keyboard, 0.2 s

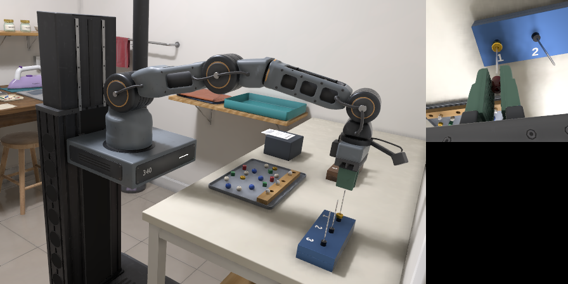R 346 339 783, -1 100 1, -55 0 -84, 11. Base. Camera 477, 3 32 95, 100 -8 0

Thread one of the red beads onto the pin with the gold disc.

> f5 x4
